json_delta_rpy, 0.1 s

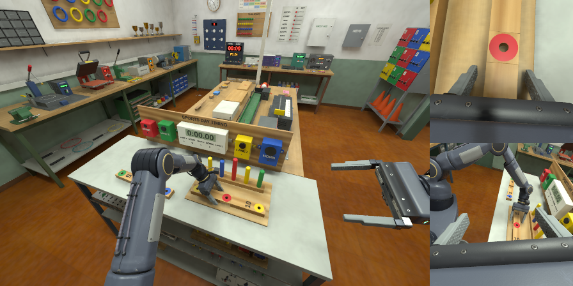R 344 -228 430, 14 93 -35, 95 -3 30, 110. L 566 92 28, -10 -56 -82, -98 18 0, 78. Base. Camera 59 15 734, 80 15 -59, 18 -98 0

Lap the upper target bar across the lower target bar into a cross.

{"left": {"position": {"x": -0.1, "y": -0.4, "z": 0.0}, "rotation": {"roll": 0.0, "pitch": -0.2, "yaw": 0.0}, "grip": 0.35}}
